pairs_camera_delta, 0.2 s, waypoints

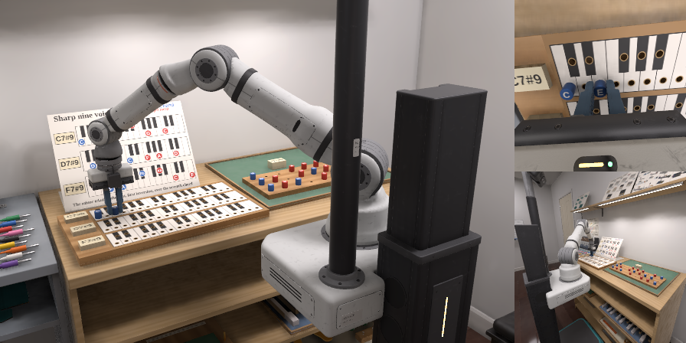R -397 104 1392, 3 95 32, 86 -18 47, 17. Base. Camera 586, -2 -94 -33

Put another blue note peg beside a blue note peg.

position x=+0 y=+0 z=+0 rotation rx=+0.5 ry=+0.0 rz=-0.2 grip=+10 | base forward=+0 left=+0 turn_left=+0.0
